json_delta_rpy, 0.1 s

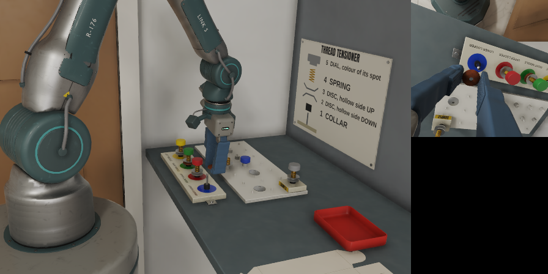R 426 -179 83, 9 8 -99, 76 64 12, 31. Base. Camera -549 -507 517, 89 32 -33, 34 -94 2

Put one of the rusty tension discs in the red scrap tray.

{"arm": {"position": {"x": -1.0, "y": -22.3, "z": -0.2}, "rotation": {"roll": -0.3, "pitch": -0.3, "yaw": 0.1}, "grip": 0.28}}
